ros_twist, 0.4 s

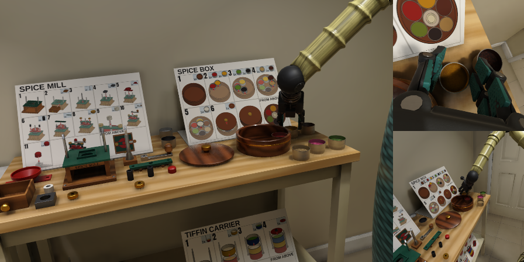R 708 -411 58, 38 -51 -78, -81 -58 -2, 52. Camera -13 548 426, 77 -56 -31, -61 -79 -7

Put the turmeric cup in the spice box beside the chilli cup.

twist: {linear: {x: 0.000, y: 0.001, z: 0.039}, angular: {x: 0.00, y: 0.00, z: 0.02}}
gripper: {position: 0.047}
